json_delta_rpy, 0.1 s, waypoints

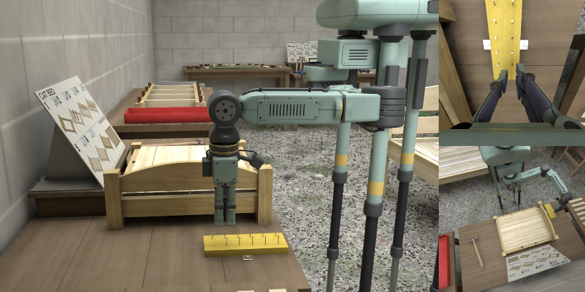R 570 398 91, 0 -1 -100, 0 100 -1, 16. Base. Camera 645 1261 489, -7 -96 -26, -100 8 -1

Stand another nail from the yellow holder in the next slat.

{"arm": {"position": {"x": 0.4, "y": 0.2, "z": -4.1}, "rotation": {"roll": 0.3, "pitch": -0.2, "yaw": 0.0}}}
